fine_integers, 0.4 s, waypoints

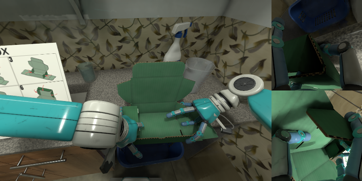R 345 -166 26, -10 70 -71, -3 71 70, 82, tips 0 -23 118, 68 0 122, 0 73 123, -76 0 121. L 308 17 18, 32 -22 -92, -32 89 -33, 19, tips 0 16 119, 76 0 122, 0 -17 117, -96 0 109. Base. Head 0 45. Camera 156 1 383, 71 0 -71, 0 -100 0
34470,-16649,2578,960,-28290,-11605,8244,0,-2324,11815,6824,0,12199,0,7261,12312,-7629,0,12111,30820,1734,1814,-5426,27849,-4122,1916,0,1556,11941,7601,0,12179,0,-1700,11693,-9558,0,10875,0,0,0,10,7843

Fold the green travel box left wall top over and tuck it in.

34433,-16774,1923,987,-28162,-11707,10785,0,-4853,12282,6078,0,12393,0,7281,12305,-7213,0,12336,30900,1641,1715,-5115,27654,-5780,447,0,-702,10174,7563,0,12196,0,629,10534,-9078,0,11272,-10,2,-2,-33,7836
